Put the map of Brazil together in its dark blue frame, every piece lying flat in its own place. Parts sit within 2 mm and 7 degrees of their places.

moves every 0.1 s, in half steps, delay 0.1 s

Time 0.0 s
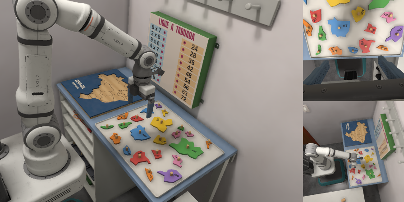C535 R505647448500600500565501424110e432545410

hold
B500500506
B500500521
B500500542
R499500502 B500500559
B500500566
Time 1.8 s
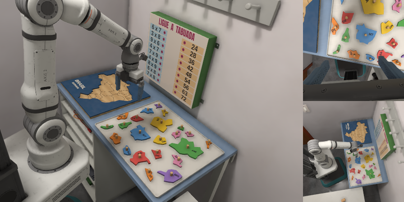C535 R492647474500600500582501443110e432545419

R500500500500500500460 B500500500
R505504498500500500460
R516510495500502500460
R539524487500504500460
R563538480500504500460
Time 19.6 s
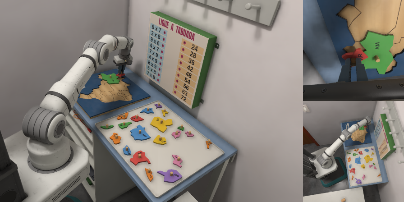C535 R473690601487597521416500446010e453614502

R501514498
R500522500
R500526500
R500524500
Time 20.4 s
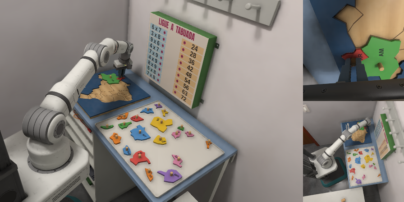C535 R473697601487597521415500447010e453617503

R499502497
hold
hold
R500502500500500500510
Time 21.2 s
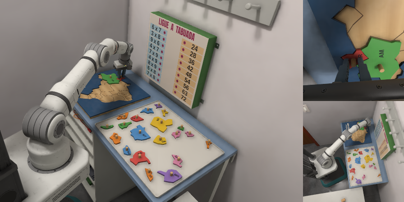C535 R473698601487597521415500447019e453617503

hold
R500492500
R500484500
R501472498
R502464492
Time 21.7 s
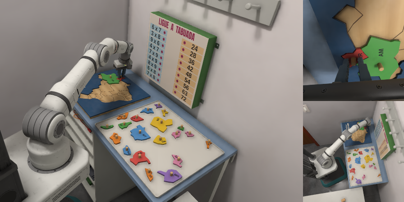C535 R473696601487597521415500447019e453616503

R505460473498502499500
R512462449498502499511
R521470420498504499500
R526480394496504498500
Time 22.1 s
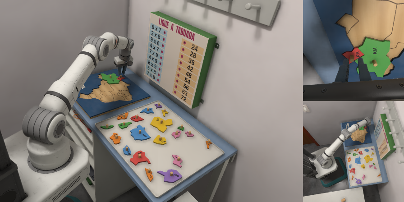C535 R474689596488597520415500447019e453605499

R529490379495506497500
R531496373495506497500
R532500371495506497500
R532498371494506499500
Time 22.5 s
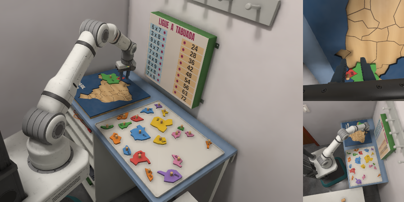C535 R481686571490598519413501451030e455584485

R531500373494506499500
R531500373495506497500
R532500371495506497500
R532500371494504499500
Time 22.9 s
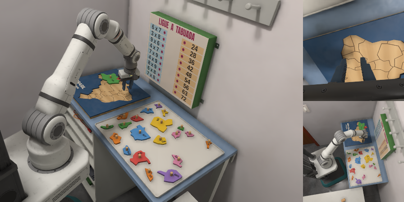C535 R488686544493598516411501455030e457571471

R532500374494504499500
R532500374494506499500
R532500374495506497500
R532500374495506497500
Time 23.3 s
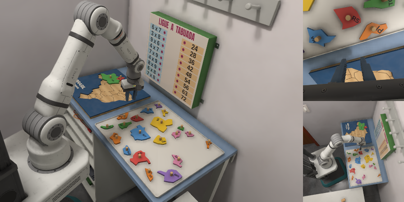C535 R495686517494599513409500459030e458562457

R532500374494506499500
R532500374494506499500
R532500374494506499500
R532500374494506499500
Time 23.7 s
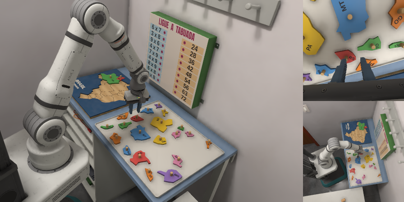C535 R501686490496599510407500463030e459556444

R533500372494506499500
R533500372493506496500
R532500374493506496500
R532500374494506499500
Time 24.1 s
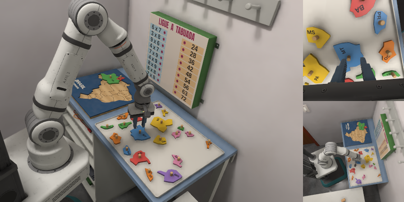C535 R508686463498600507406500467030e460553431

R535504373494506499500
R535508373494506499500
R533514377494506499500
R532518383494504499500
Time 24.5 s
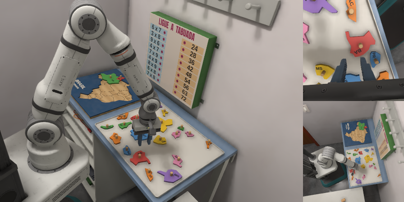C535 R515687436499600504404500471030e463553421

R527522405494504499500
R521520432
R514516462
R507512483498502499500
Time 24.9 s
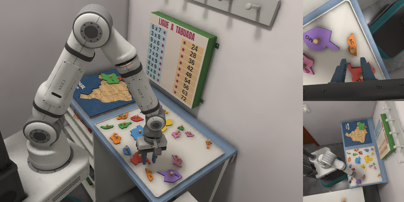C535 R520691415500600501403500474030e469555413

R503506495
hold
hold
hold
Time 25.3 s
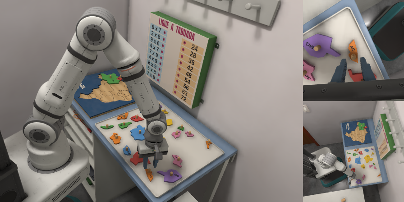C535 R521693413500600500403500475030e470556412

R500512500
R500524500
R500532500
R500532500500500500470
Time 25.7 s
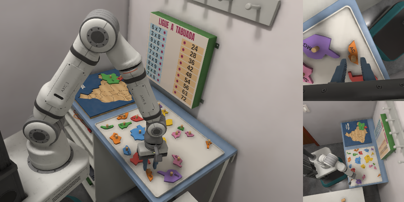C535 R521696413500600500403500475030e473557412

R500522500
R500510500
hold
hold
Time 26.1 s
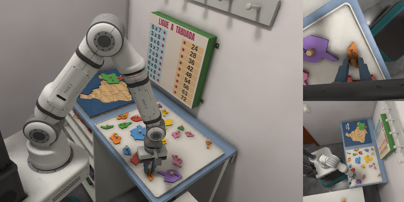C535 R521700413500600500403500475016e477559412

hold
R500500500
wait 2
R500492500
R500480500
R499466502500498500500
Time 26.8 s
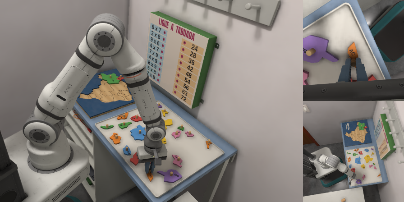C535 R521700413500600500403500475010e476559412

R496456507500496500500
R491450525500488500500
R480450549500476500500
R466462579500462500500
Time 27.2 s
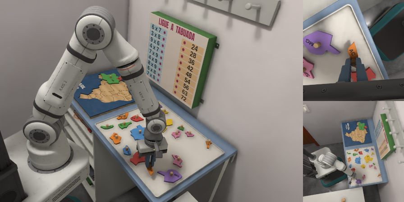C535 R520691415500600500404500471010e468555413

R453474602500450500500
R449488618500444500500
R446496623502440501500
R448500624502438501500
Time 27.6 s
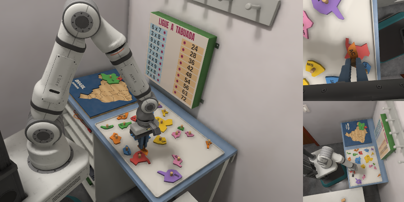C535 R511685436501600499420500441010e458551421

R445500625501440503500
R445502625501440503500
R447502626502440501500
R447500626502438501500
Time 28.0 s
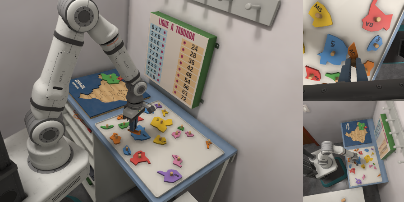C535 R499685462500600499453499412010e454551432

R445500625502438501500
R446502628502440501500
R446502628502440501500
R446502628502438501500
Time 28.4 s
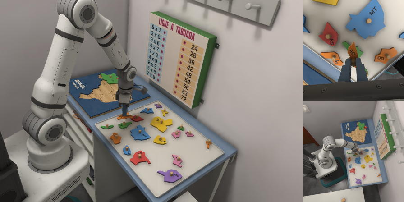C535 R488685489501600499497499400010e450553444

R447502626502438501500
R447500626502440501500
R447500626501440503500
R446502628502440501500
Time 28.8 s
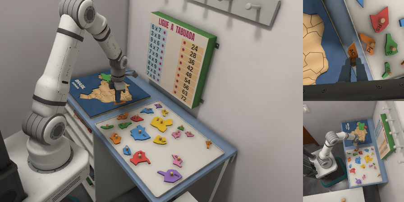C535 R476685516501600500541500409010e447559458

R448502629502440501500
R446502628500440500500
R447502626500440500500
R447502626502438501500
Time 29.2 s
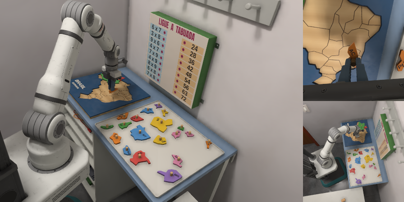C535 R464685543500600500576500435010e443568473

R447502626502438501500
R447504626502440501500
R447508626502442501500
R449512623500442500500
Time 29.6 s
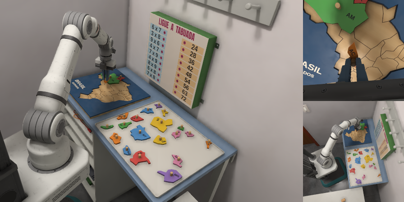C535 R452685570500600500597500476010e438582489

R452518617500444500500
R460520594502456501500
R473520567503468499500
R486512538503482499500
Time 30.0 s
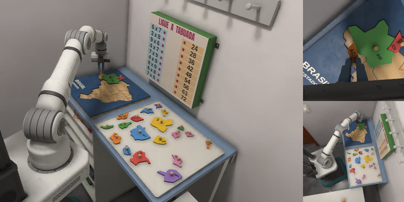C535 R442688593500600499599501515010e433606504

R496510516502492501500
R500504504
hold
hold
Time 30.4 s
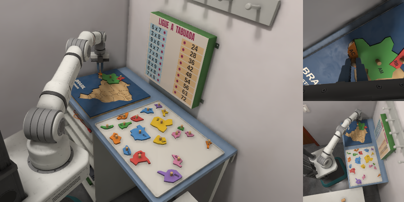C535 R440690598499600501597500524010e432615507

hold
R501506498
R499514497
R499524497
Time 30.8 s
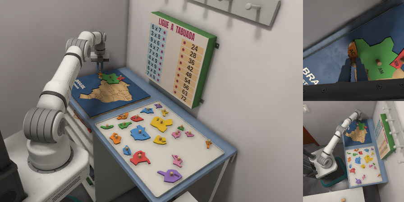C535 R440691598499600501597500524010e432615507

R500526500
R500524500
R500518500
R500512500
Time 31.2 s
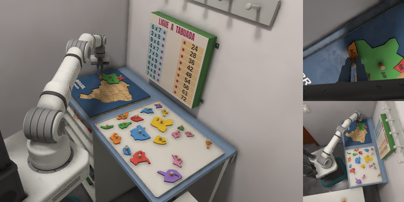C535 R440696598499600500597500523010e432617508

R500508500
hold
hold
R498502499
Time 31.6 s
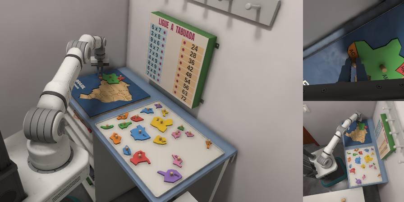C535 R440698598500600501597500523010e432618508

hold
hold
R500502500500500500510
R500502500500500500509
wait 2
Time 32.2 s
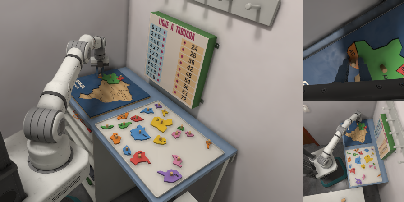C535 R440698598500600501597500523020e432618508

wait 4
R498492499
R498484499
R501472498
R505464496
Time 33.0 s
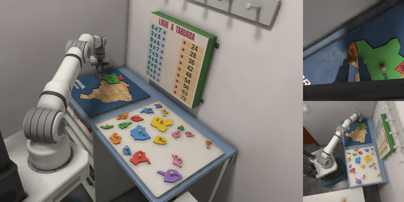C535 R439696598500600500597500523019e432617508

R519460481500498500500
R535462460500496500511
R560468437500494500500
R575478418498492499500
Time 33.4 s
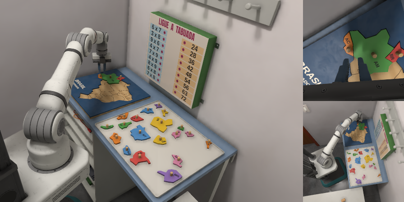C535 R445688592500600501597500525019e434607504

R586490406498490499500
R589496403500488500500
R590498401500490500500
R590500401498490499500
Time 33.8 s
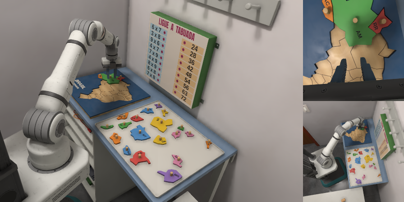C535 R464686573500600501595500533030e442589493

R590500401498490499500
R590498401498490499500
R590498401500490500500
R589500403500490500500
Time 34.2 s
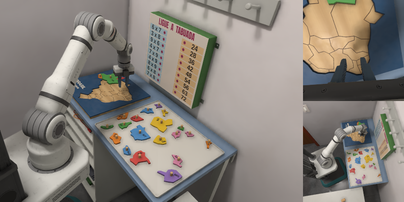C535 R483686552500600501592500539030e452578481

R589500403498490499500
R590498401498490499500
R590498401498490499500
R590500401497488501500
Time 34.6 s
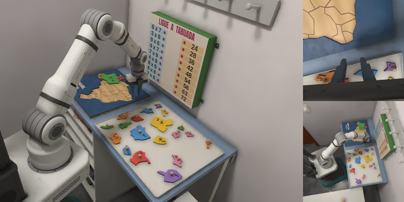C535 R503686531500600501589500546030e461572470

R589500403500488500500
R589500403500490500500
R589498403498490499500
R589500403498490499500
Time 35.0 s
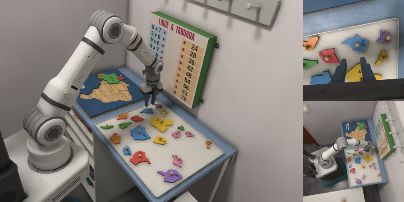C535 R522686510499600501584500553030e470570459

R589504403498490499500
R589506403498490499500
R588512405500490500500
R583518411500492500500
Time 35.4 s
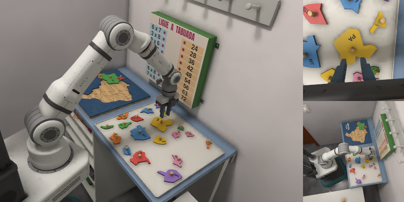C535 R542687489499600500580500560030e480571450

R569520428499494497500
R548520449499494497500
R527514471
R511510488
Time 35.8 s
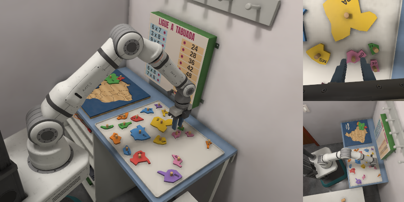C535 R555691475500600501577500564030e489575443

R501504498
hold
R500500500
R500500500
R500502500
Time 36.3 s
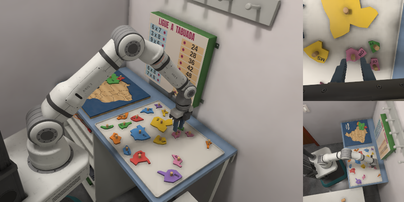C535 R556693474500600500577499564030e490576443

R498510499
R498522499
R500532500
R500534500500500500470
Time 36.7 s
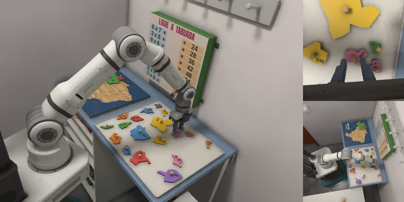C535 R555696474500600500577500564030e491577443

R500522500
R498510499
hold
hold
